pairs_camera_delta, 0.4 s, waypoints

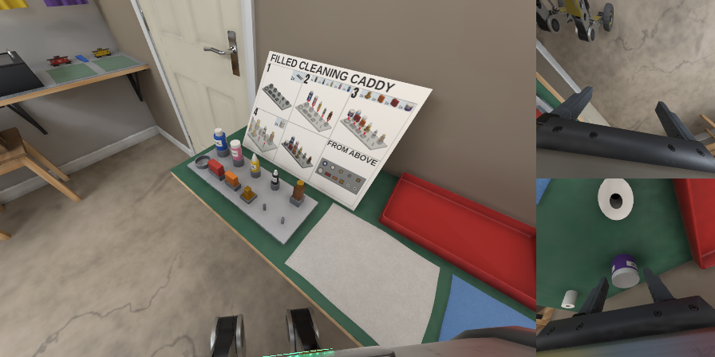R 640 214 304, 40 48 78, -40 -68 62, 62. L -437 52 232, 0 67 74, -100 6 -6, 110. Base. Head -5 48. Camera 413, 0 -67 -74

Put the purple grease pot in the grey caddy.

R: position x=+0 y=+6 z=+7 | L: position x=+0 y=+0 z=+0 | base forward=+0 left=+0 turn_left=+0.0
